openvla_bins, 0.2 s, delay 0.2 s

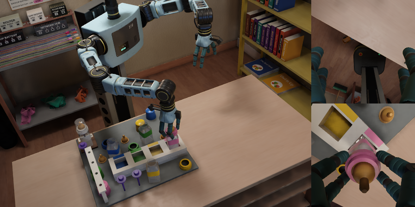R 66 116 1352, 12 75 65, 42 -63 65, 38, tips 19 -28 131, 19 26 131, -19 28 131, -19 -28 131. L 242 -224 1548, 11 76 64, -60 57 -56, 112, tips 19 66 131, 19 -66 131, -19 -66 131, -19 66 131. Base. Camera 1107, -11 -76 -64

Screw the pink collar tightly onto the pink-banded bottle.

128 128 128 128 128 128 123 128 127 128 128 130 128 128 129 128 128 127 128 128 128 128 128 128 128 255 128 128 128 128 128 128 128 128 128 128 128 128 128 128 128
